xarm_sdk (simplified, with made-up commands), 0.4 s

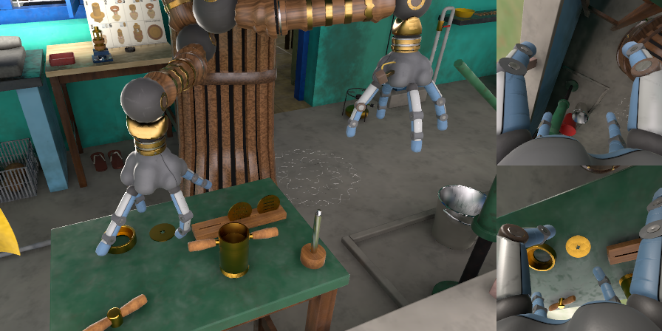R 597 -135 42, 1 0 -100, 67 74 0, 110, tips 0 -72 179, 145 0 159, 0 58 179, -146 0 158. L 446 419 184, 13 6 -99, 1 -100 -6, 195, tips 0 110 179, 110 0 179, 0 -110 179, -110 0 179. Base. Camera 1266 27 609, -84 4 -54, 4 100 1
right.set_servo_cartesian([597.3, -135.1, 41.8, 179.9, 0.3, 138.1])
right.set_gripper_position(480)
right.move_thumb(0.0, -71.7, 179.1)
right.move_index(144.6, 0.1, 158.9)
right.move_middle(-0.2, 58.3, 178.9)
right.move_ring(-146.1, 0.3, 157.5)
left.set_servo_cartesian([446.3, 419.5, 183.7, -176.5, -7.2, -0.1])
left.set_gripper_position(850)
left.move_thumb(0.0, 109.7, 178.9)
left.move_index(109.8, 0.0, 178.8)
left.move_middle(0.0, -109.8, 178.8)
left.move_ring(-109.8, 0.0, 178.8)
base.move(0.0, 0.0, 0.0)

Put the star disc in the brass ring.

right.set_gripper_position(329)
right.move_thumb(0.0, -52.7, 179.1)
right.move_index(146.1, 0.1, 156.7)
right.move_middle(-0.2, 40.0, 170.9)
right.move_ring(-146.5, 0.4, 157.2)
left.set_servo_cartesian([446.3, 419.6, 183.7, -176.5, -7.2, -0.1])
